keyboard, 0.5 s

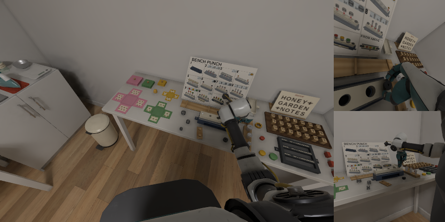R 414 635 446, 0 100 -1, 89 0 46, 33, tips 15 23 124, 24 71 125, 6 71 125, -10 41 63, -22 39 57. Base. Camera 1517, 0 77 64, 100 0 0

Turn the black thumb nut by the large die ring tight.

> q53 x2 thumb 0 2 0 index -1 -2 0 middle 0 -3 0 ring 0 0 2 little 0 0 1
